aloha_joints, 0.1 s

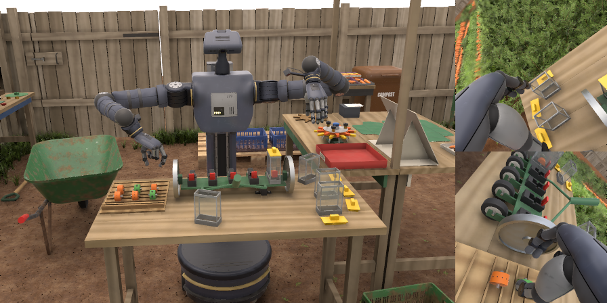R joints 74 83 -75 110 117 -66 -56, 429 -322 135, 1 0 -100, 24 97 0, 43, tips 15 18 124, 23 75 125, 6 76 125, -10 40 66, -21 40 59. L joints 109 76 -78 120 84 -87 42, 466 321 315, 0 0 -100, -100 4 0, 96, tips 15 12 123, 21 -106 124, 4 -106 125, -13 -107 122, -28 -104 102. Torso joints 652. Base. Camera 2091 -179 750, -94 9 -33, 10 99 -1
[1.904, 1.320, -1.364, 2.097, 1.469, -1.514, 0.739, 1.00, 0.015, 0.012, 0.123, 0.021, -0.106, 0.124, 0.004, -0.106, 0.125, -0.013, -0.107, 0.122, -0.028, -0.104, 0.102, 1.285, 1.440, -1.304, 1.914, 2.049, -1.154, -0.976, 0.44, 0.015, 0.018, 0.124, 0.023, 0.075, 0.125, 0.006, 0.076, 0.125, -0.010, 0.040, 0.066, -0.021, 0.040, 0.059, 0.652, 0.000, 0.000, 0.000]

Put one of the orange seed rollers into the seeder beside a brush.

[1.904, 1.320, -1.364, 2.096, 1.469, -1.514, 0.739, 1.00, 0.015, 0.012, 0.123, 0.021, -0.106, 0.124, 0.004, -0.106, 0.125, -0.013, -0.107, 0.122, -0.028, -0.104, 0.102, 1.244, 1.404, -1.318, 1.851, 2.084, -1.203, -1.146, 0.45, 0.015, 0.018, 0.124, 0.023, 0.075, 0.125, 0.006, 0.076, 0.125, -0.010, 0.040, 0.066, -0.021, 0.039, 0.059, 0.652, 0.000, 0.000, 0.000]
